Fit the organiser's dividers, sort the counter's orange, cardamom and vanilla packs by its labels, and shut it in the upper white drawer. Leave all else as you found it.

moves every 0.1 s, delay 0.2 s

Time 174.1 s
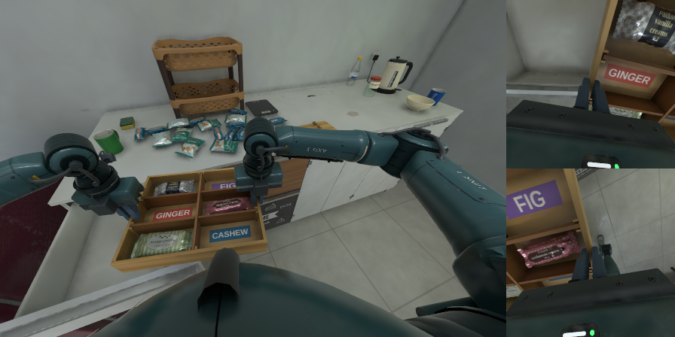C544 R499602321500600502599500513008e573555315 L417604309500600502599499513008e366553252 E492544

B497506501
B498504500
hold
B499501501
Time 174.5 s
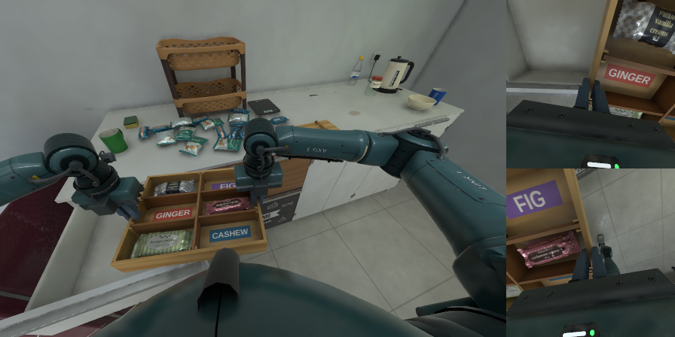C544 R499602321500600502599500513008e574555315 L417604309500600502599499513008e366553252 E492544

B499504503
B498510505
B496515508
R499499500 B495520511
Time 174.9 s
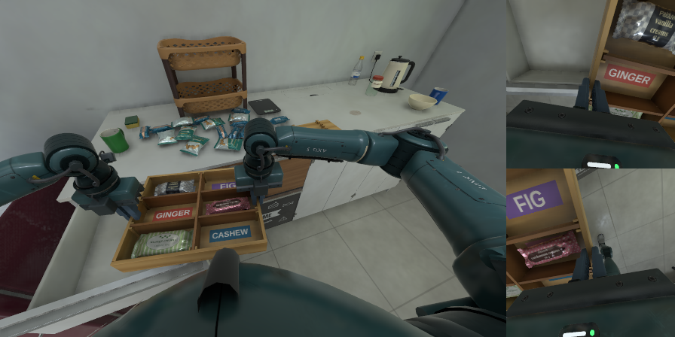C544 R499602321499600502599500513008e572555315 L417604309500600502599500513008e365553252 E492544

B494525514
B493529516
B492532519
B492535520
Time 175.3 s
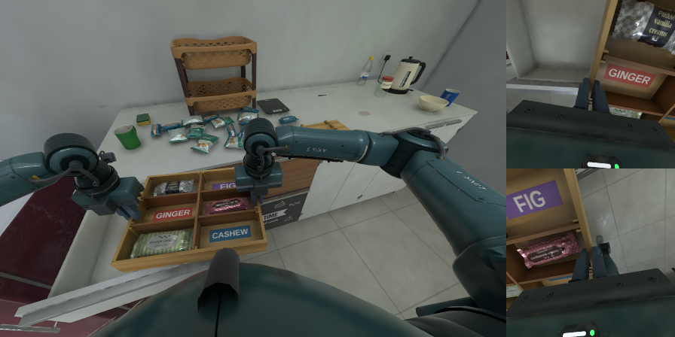C544 R499603321499600502599500514008e571555315 L417604309500600502599500513008e364553251 E492544

B491537521
B491537521
B491537521
B491536521
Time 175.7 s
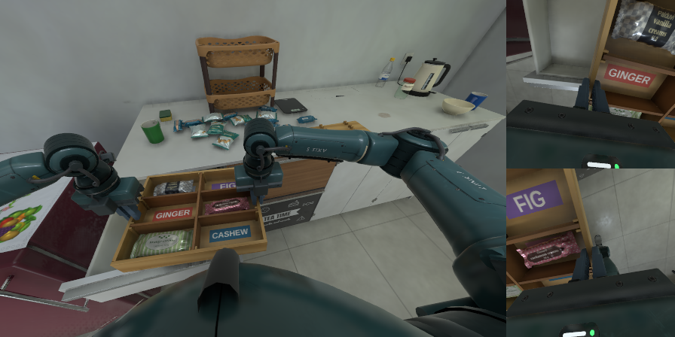C544 R499603321500600502599500514008e574555315 L417604309500600502599499513008e366553252 E492544

B491535520
B492532518
B493529516
B494525514
